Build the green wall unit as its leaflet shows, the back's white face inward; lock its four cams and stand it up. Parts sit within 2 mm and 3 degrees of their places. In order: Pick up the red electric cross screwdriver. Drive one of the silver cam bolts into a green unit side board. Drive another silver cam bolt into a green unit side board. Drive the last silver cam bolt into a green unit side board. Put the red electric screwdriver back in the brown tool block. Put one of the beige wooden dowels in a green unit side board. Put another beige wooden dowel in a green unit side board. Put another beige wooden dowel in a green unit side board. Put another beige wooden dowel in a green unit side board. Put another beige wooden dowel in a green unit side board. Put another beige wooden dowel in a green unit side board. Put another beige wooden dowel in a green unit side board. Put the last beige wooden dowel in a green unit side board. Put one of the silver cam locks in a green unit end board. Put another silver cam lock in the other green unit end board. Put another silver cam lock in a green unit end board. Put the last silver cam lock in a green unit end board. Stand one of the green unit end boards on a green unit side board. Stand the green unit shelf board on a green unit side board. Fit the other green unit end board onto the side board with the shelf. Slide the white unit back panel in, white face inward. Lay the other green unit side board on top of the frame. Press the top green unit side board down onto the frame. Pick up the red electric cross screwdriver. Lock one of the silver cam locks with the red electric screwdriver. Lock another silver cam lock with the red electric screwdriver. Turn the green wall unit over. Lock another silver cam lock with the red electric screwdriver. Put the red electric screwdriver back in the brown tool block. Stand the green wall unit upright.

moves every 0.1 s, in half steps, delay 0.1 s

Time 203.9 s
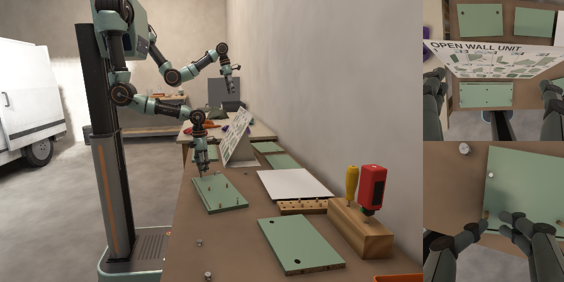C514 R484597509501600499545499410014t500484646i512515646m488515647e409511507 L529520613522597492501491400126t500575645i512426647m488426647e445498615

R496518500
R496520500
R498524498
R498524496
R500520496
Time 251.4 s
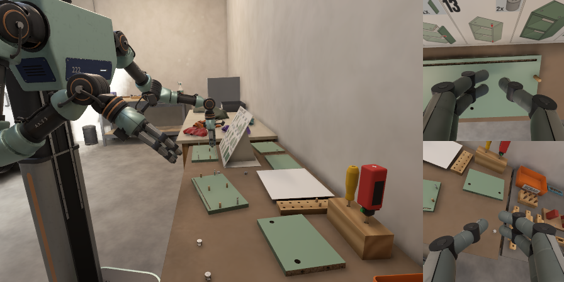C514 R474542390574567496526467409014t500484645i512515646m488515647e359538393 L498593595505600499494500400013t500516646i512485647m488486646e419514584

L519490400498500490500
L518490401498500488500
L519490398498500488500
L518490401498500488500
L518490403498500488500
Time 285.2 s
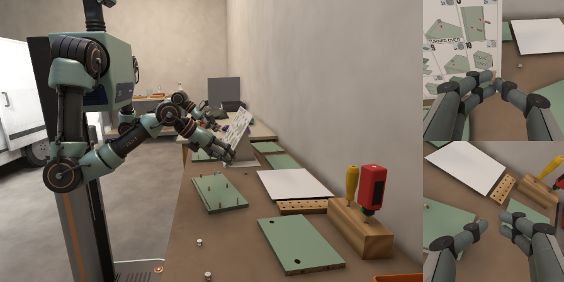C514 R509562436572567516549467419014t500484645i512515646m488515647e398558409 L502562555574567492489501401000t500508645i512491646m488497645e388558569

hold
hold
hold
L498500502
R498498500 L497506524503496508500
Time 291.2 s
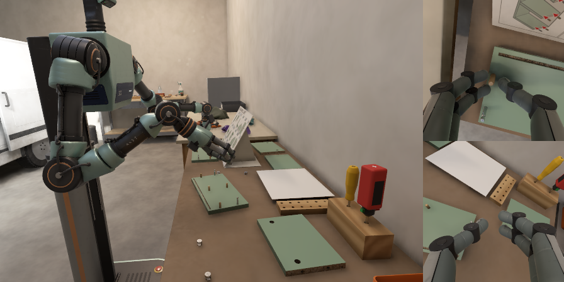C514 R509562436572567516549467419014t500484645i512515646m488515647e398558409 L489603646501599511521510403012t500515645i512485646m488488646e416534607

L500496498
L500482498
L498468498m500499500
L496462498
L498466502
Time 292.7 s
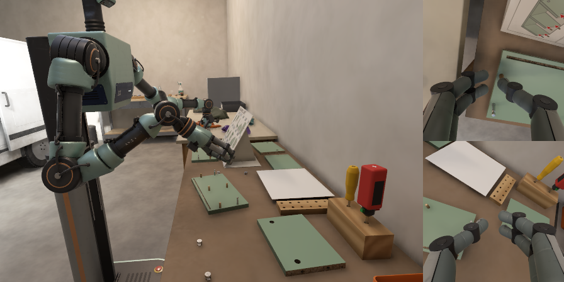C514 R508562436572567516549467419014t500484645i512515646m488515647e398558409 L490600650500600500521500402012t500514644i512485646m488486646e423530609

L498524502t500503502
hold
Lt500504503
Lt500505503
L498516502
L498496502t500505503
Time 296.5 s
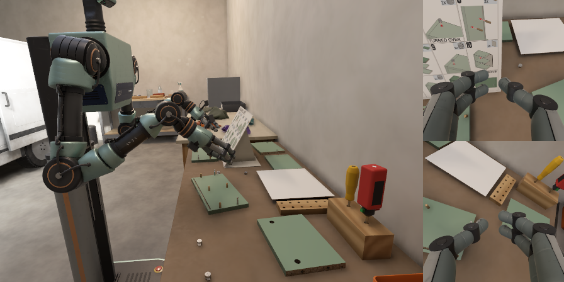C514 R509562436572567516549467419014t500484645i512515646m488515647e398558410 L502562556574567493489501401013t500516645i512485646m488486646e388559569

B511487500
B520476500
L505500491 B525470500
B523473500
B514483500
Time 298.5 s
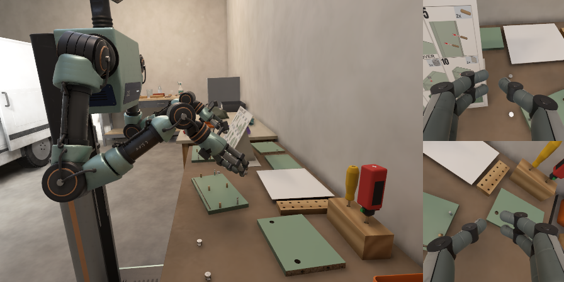C514 R514567421563576514554469422019t500481645i512517646m488517647e409556391 L513562544574567493489501401013t500516645i512485646m488486646e399559557

R437558456486494540500
R437558458488494539500
R435558458488494541500
R435558456488494539500
R437556456490494539500
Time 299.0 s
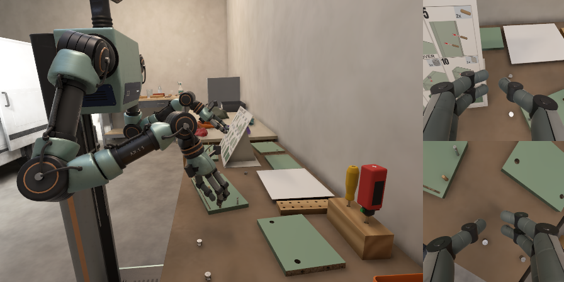C514 R497584410532595507567483428020t500481645i512518646m488518647e407549377 L513562544574567493489501401013t500516645i512485646m488486646e399559557

R439554458490494537500
R446550463491496533500
R463544476494496523500
R481538488497498512500
R492522497
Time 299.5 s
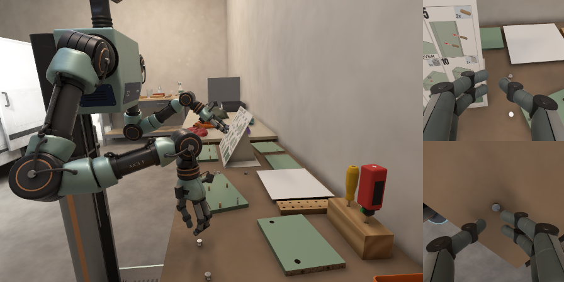C514 R482598400502600501573499432020t500481645i512518646m488518647e406548375 L513562543574567493489501401013t500516645i512485646m488486646e399559557

hold
hold
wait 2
R500498500
R502498500
hold
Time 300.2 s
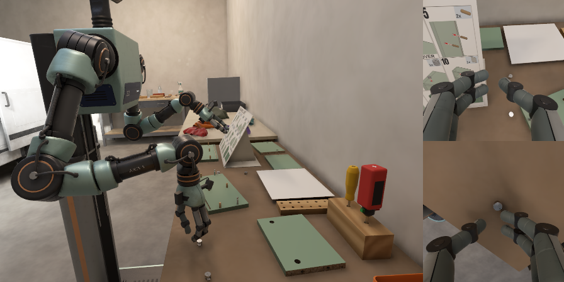C514 R481601399500600500573500432020t500481645i512518646m488518647e405549377 L513562544574567493489501401013t500516645i512485646m488486646e399559557

hold
hold
R505506506
R511514511
R513518513
R511518511
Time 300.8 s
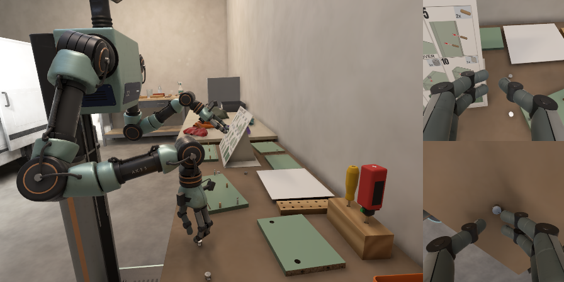C514 R483603400500600500573500432020t500481645i512518646m488518647e406551380 L513562543574567493489501401013t500516645i512485646m488486646e399559557

R507518505
R500516502
R498514500
R498512500
R498506500
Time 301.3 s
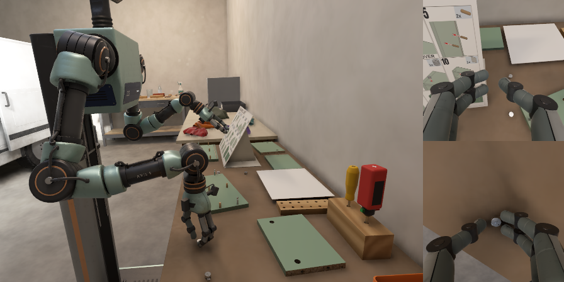C514 R485608401500600500573500432020t500481645i512518646m488518647e407554386 L513562544574567493489501401013t500516645i512485646m488486646e399559557

R498502500
hold
hold
hold
hold
R498500500
R498502500
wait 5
R498496500
R498494500t500504500i500496500m500496500
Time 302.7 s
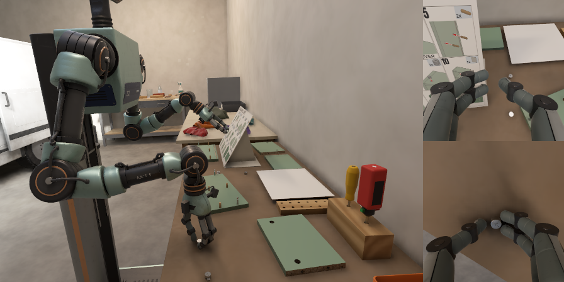C514 R485609401500600500573500432020t500481645i512518646m488518647e407554386 L513562544574567493489501401013t500516645i512485646m488486646e399559557

Rt500505500m500495500
R498496500i500495500m500495500
Rt500505500i500495500m500495500
Rt500505500i500495500m500495500
Ri500495500m500494500
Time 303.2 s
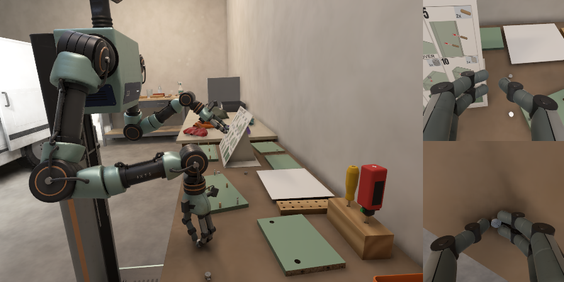C514 R485608401500600500573500432010t500486645i512513646m488513647e407554386 L513562544574567493489501401013t500516645i512485646m488486646e399559557

Rt500499500i500495500m500494500
Rt500499500i500501500m500494500
Rt500503499i500498499m500498499
Rt500509497i500497498m500498498
Rt500507498m500498498
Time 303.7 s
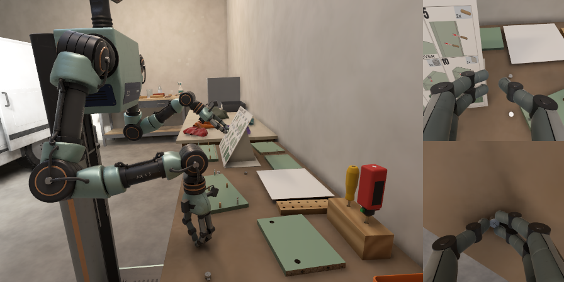C514 R485608401500600500573500432005t500487646i512511647m488507648e407554386 L513562544574567493489501401013t500516645i512485646m488486646e399559557

Ri500495498m500496498
hold
hold
R498496500i500494498
R498484500
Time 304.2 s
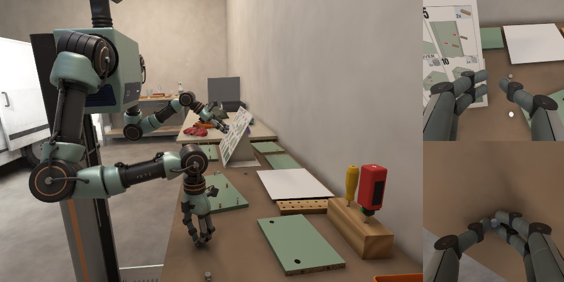C514 R485608401500600500573500432003t500489646i512511647m488508647e407554386 L513562544574567493489501401013t500516645i512485646m488486646e399559557

R500470500
R502460502500494500500t500505498
R506458503500488500500
R515474507500474500500
R523492508500460500500t500506498
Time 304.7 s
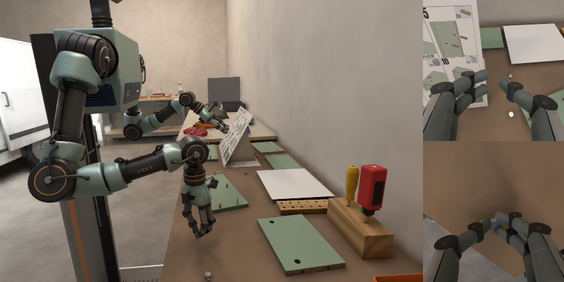C514 R486601402500600500576500435003t500489646i512510647m488507646e409553383 L513562544574567493489501401013t500516645i512485646m488486646e399559557

R529500511500450500500i500494498
R531502513502446500500
R531502513502444498500
R531502511500446498500i500493497
R529500511500450498500t500506497
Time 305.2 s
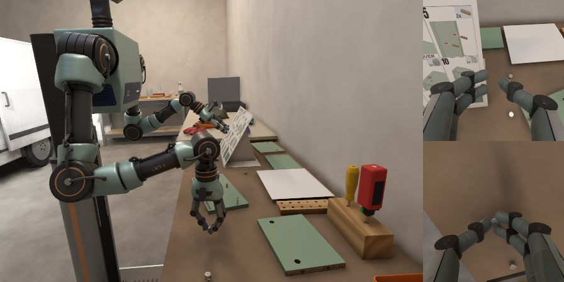C514 R494601404500600501597500474003t500489646i512511647m488507647e416556390 L513562544574567493489501401013t500516645i512485646m488486646e399559557

R527500511500452498500
R527500511500450500500
R531500511500448500500
R533500511500446498500
R531500513500444498500
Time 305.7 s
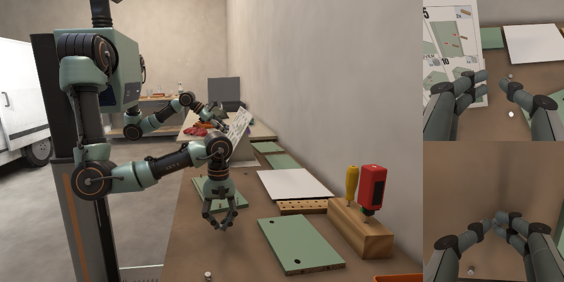C514 R502601407500600501598500521003t500489645i512510647m488507646e425558397 L513562544574567493489501401013t500516645i512485646m488486646e399559557

R531498513500444498500
R534496515500444500500
R533494513500444500500
R533494513500444498500
R533492513500442498500
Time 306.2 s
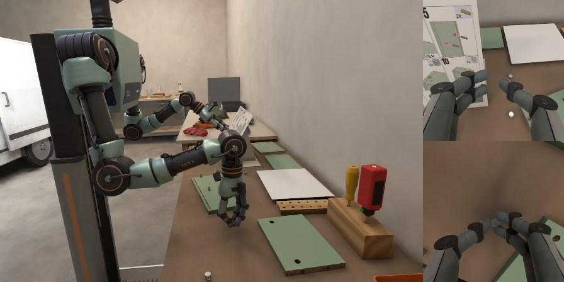C514 R511601411500600502575499566003t500489645i512510647m488507646e434558403 L513562544574567493489501401013t500516645i512485646m488486646e399559557

R531492513500444498500
R531492513500444498500
R533492513500444500500
R533490513500444500500
R531490513500444498500
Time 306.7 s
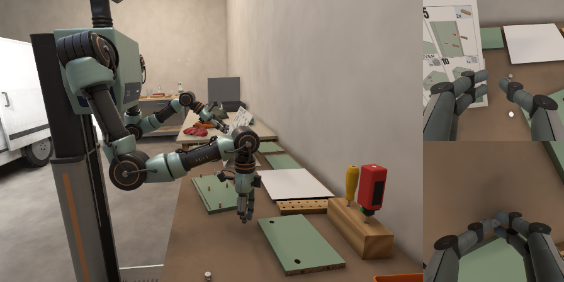C514 R521599414500600502531498595003t500489645i512510647m488507646e443557409 L513562544574567493489501401013t500516645i512485646m488486646e399559557

R531490513500442498500
R531490513498444498500
R533490513498444498500
R533490513500444498500
R533490513500444500500
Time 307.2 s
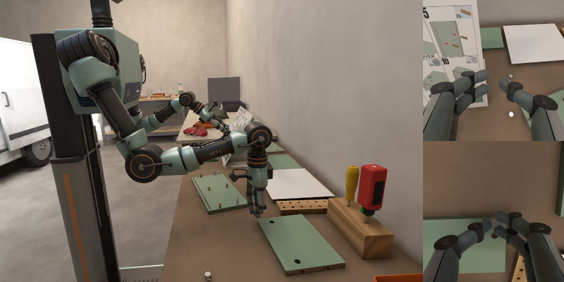C514 R530597417500600501480499598003t500489645i512510647m488507646e452554413 L513562544574567493489501401013t500516645i512485646m488486646e399559557

R531490513500444500500
R531490513500444498500
R531490513500444498500
R527492511500450498500
R523494510500456498500
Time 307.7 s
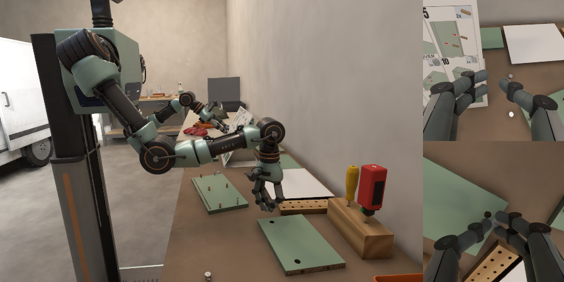C514 R539595420500600500434499575003t500489645i512510647m488507646e460549417 L513562544574567493489501401013t500516645i512485646m488486646e399558557

R515508507500472498500
R506520503500484498500
R502516500
hold
R498498500500500500500
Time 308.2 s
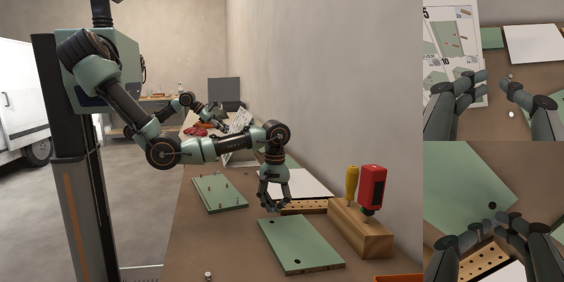C514 R543598422501600500418500557003t500489645i512510646m488507646e463547418 L513562544574567493489501401013t500516645i512485646m488486646e399558557

hold
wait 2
R495506492500502500500i500492497m500498499
R492514485500504500500
R490518481498506502500
R492518483
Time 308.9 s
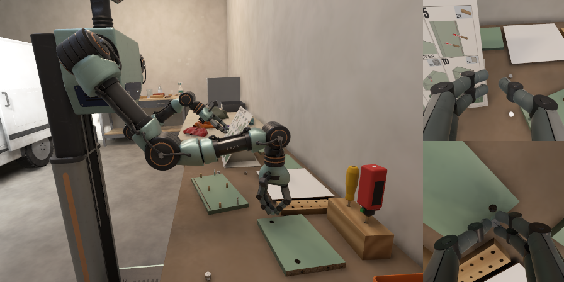C514 R542600421500600500419500558003t500489645i512510646m488508646e463547417 L513562544574567493489501401013t500516645i512485646m488486646e399558557

R495516490500502500500
R496512496
R498506498
hold
hold
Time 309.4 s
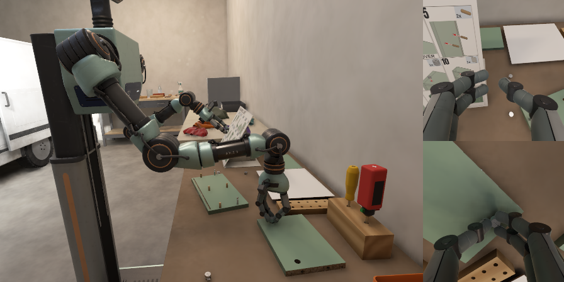C514 R541604418499600500420500560003t500489645i512510646m488508646e462548416 L513562544574567493489501401013t500516645i512485646m488486646e399558557

hold
R498502502
R498506502
hold
hold
hold
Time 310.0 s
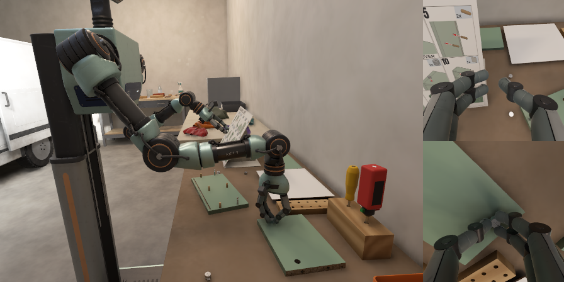C514 R542605418500600500420500560003t500489645i512510646m488508646e462548416 L513562544574567493489501401013t500516645i512485646m488486646e399558557

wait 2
Rt500503499i500496499m500499500
Rt500501500i500500501m500500501
Rt500498500i500502500m500502500
Rt500497500i500503500m500503500
Rt500496499i500504499m500504499
Rt500497500
Rt500499500m500503500
Rm500503500
hold
Rm500502500
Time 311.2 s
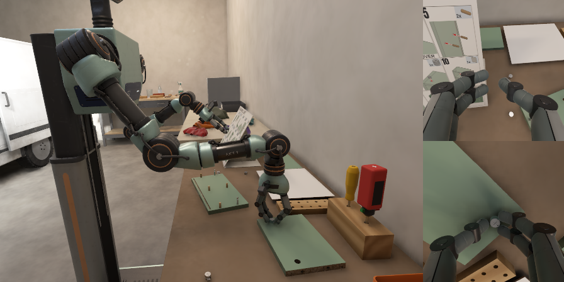C514 R541605418500600500420500560012t500485645i512515646m488513646e462548416 L513562544574567493489501401013t500516645i512485646m488486646e399558557

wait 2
R498490500
R498480500
R498476500
R498480498t500499500
hold
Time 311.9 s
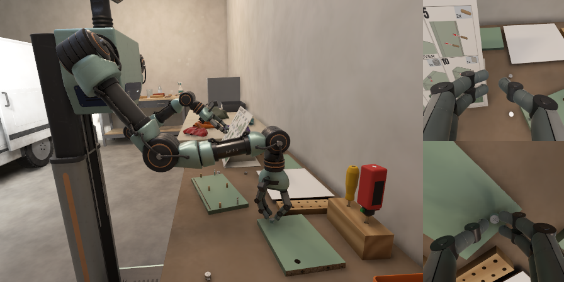C514 R541601418500600500420500560013t500485645i512515646m488514646e462548416 L513562544574567493489501401013t500516645i512485646m488486646e399558557

R498496500
R490498505
R483498510
R481498510
R483498510
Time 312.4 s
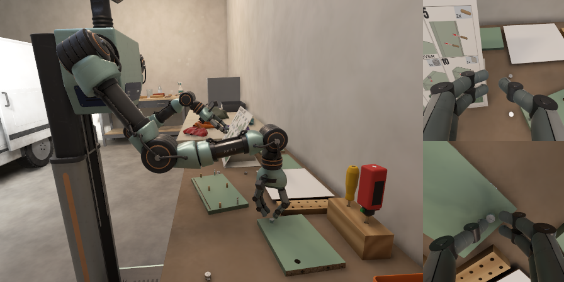C514 R539601420500600500420500560014t500484645i512515646m488514646e461549417 L513562544574567493489501401013t500516645i512485646m488486646e399558557

R490506505
R496514500
R498518498
R498516500
R498516500
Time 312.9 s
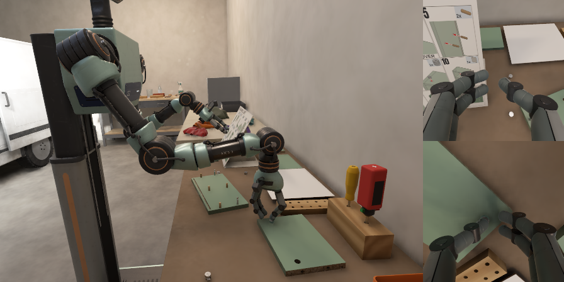C514 R538603421500600500420500560014t500484645i512515646m488514646e459550417 L513562544574567493489501401013t500516645i512485646m488486646e399558557

R498516500
hold
Ri500500501
hold
Rt500500501
R498504498i500500501
